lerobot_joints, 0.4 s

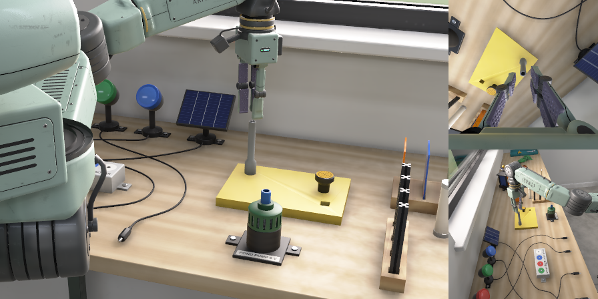R joints -63 107 83 67 -103 -103 10, 765 288 158, 0 0 -100, 28 96 0, 28. Torso joints 571. Base. Camera 16 -612 576, 55 73 -40, 80 -60 2
{"j1.pos": -62.9, "j2.pos": 106.5, "j3.pos": 82.8, "j4.pos": 66.6, "j5.pos": -102.5, "j6.pos": -102.8, "j7.pos": 10.4, "grip.pos": 24, "t1.pos": 571.1, "forward.pos": 0.0, "left.pos": 0.0, "turn_left.pos": 0.0}

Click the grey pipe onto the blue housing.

{"j1.pos": -64.1, "j2.pos": 104.1, "j3.pos": 83.3, "j4.pos": 69.4, "j5.pos": -100.9, "j6.pos": -101.0, "j7.pos": 9.3, "grip.pos": 24, "t1.pos": 571.1, "forward.pos": 0.1, "left.pos": 0.0, "turn_left.pos": 0.0}
